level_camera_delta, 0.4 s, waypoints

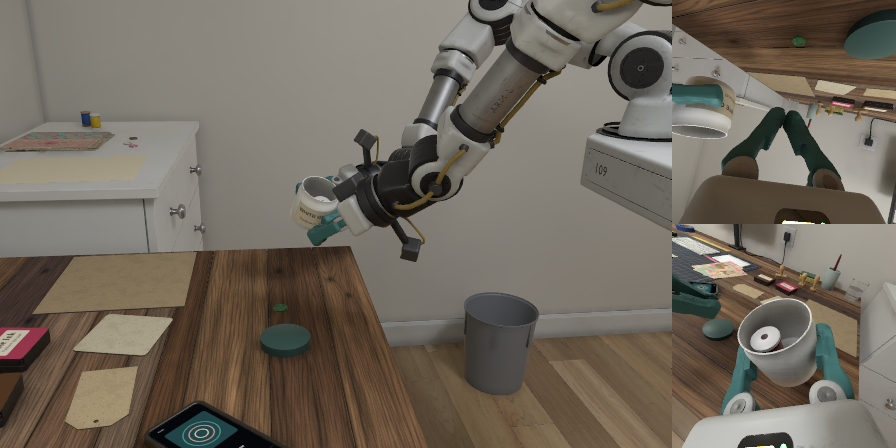R -28 272 863, -82 19 -53, -56 -46 69, 61. L -19 279 750, -74 58 35, -41 3 -91, 0. Camera 409, 0 33 94, 100 -1 0

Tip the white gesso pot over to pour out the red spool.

R484443492536484532491 L528444502531511561500
